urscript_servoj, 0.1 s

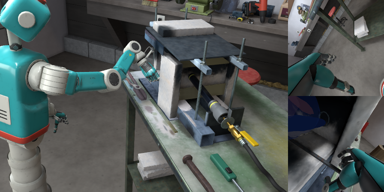R joints 71 21 -21 54 -23 -111 124, 454 -338 959, 42 -37 -83, -65 -76 1, 32, tips 10 2 72, 10 59 73, 4 28 48, -7 27 42, -14 26 39. L joints 1 15 -63 122 -30 -89 60, 208 -7 750, 0 0 -100, -100 0 0, 63, tips 10 8 81, 14 -69 82, 3 -70 83, -8 -70 80, -19 -69 68. Torso joints 323. Camera -620 -772 1516, 80 37 -48, 44 -90 5
servoj([1.2336, 0.3603, -0.3669, 0.9379, -0.3979, -1.9348, 2.1712]) # right
rq_move(126) # right
set_thumb([0.010, 0.002, 0.072]) # right
set_index([0.010, 0.059, 0.073]) # right
set_middle([0.004, 0.028, 0.048]) # right
set_ring([-0.007, 0.027, 0.042]) # right
set_little([-0.014, 0.026, 0.039]) # right
servoj([0.0248, 0.2536, -1.0961, 2.1219, -0.5259, -1.5522, 1.0450]) # left
rq_move(0) # left
set_thumb([0.010, 0.008, 0.081]) # left
set_index([0.014, -0.069, 0.082]) # left
set_middle([0.003, -0.070, 0.083]) # left
set_ring([-0.008, -0.070, 0.080]) # left
set_little([-0.019, -0.069, 0.068]) # left
set_torso([0.323])

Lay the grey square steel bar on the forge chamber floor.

servoj([1.1751, 0.3256, -0.2683, 1.0928, -0.5158, -2.0129, 2.0798]) # right
rq_move(122) # right
set_thumb([0.010, 0.001, 0.072]) # right
set_index([0.010, 0.060, 0.073]) # right
set_ring([-0.007, 0.027, 0.043]) # right
set_little([-0.014, 0.026, 0.040]) # right
servoj([0.0242, 0.2540, -1.0965, 2.1216, -0.5266, -1.5513, 1.0458]) # left
